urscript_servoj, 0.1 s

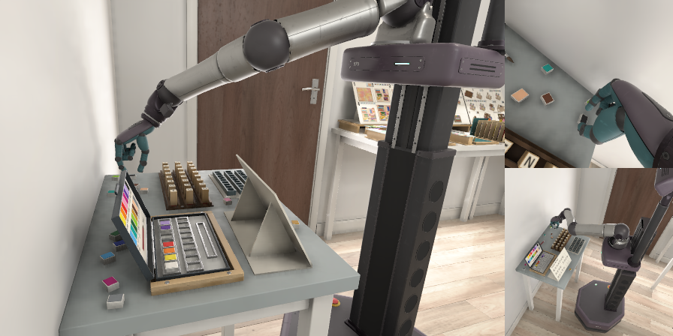R joints 13 111 -80 55 141 59 -80, 597 -388 33, -1 1 -100, 99 -14 -1, 14, tips 15 27 124, 15 67 125, 6 44 74, -10 40 66, -21 39 60. Torso joints 849. Base. Camera 774 505 300, -52 -81 -28, -85 53 5
servoj([0.2307, 1.9351, -1.4015, 0.9532, 2.4606, 1.0320, -1.4045])
rq_move(219)
set_thumb([0.015, 0.027, 0.124])
set_index([0.015, 0.067, 0.125])
set_middle([0.006, 0.044, 0.074])
set_ring([-0.010, 0.040, 0.066])
set_little([-0.021, 0.039, 0.060])
set_torso([0.849])
set_base([0.000, 0.000, 0.0000])

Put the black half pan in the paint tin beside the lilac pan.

servoj([0.2554, 1.9380, -1.4059, 0.9227, 2.4593, 1.0196, -1.4084])
rq_move(218)
set_thumb([0.015, 0.026, 0.124])
